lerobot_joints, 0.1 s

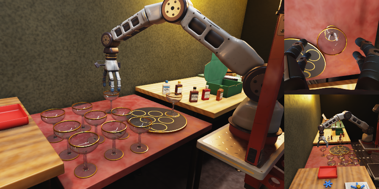R joints -18 49 67 0 64 28, 971 213 153, 0 0 -100, 98 -18 0, 110, tips 19 -63 147, 18 62 147, -18 62 147, -18 -62 147. Torso joints 348. Camera 100 741 412, 72 -63 -28, -65 -76 5
{"j1.pos": -17.7, "j2.pos": 49.3, "j3.pos": 67.0, "j4.pos": 0.0, "j5.pos": 64.0, "j6.pos": 28.0, "grip.pos": 87, "thumb_x.pos": 18.9, "thumb_y.pos": -63.5, "thumb_z.pos": 146.9, "index_x.pos": 18.4, "index_y.pos": 62.4, "index_z.pos": 147.0, "middle_x.pos": -18.4, "middle_y.pos": 62.4, "middle_z.pos": 147.0, "ring_x.pos": -18.4, "ring_y.pos": -62.4, "ring_z.pos": 146.6, "t1.pos": 348.0}

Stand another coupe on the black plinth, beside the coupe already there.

{"j1.pos": -17.8, "j2.pos": 50.2, "j3.pos": 67.3, "j4.pos": 0.0, "j5.pos": 62.8, "j6.pos": 28.1, "grip.pos": 81, "thumb_x.pos": 18.9, "thumb_y.pos": -57.5, "thumb_z.pos": 146.9, "index_x.pos": 18.4, "index_y.pos": 58.4, "index_z.pos": 147.0, "middle_x.pos": -18.4, "middle_y.pos": 58.4, "middle_z.pos": 147.0, "ring_x.pos": -18.4, "ring_y.pos": -57.4, "ring_z.pos": 146.6, "t1.pos": 347.9}
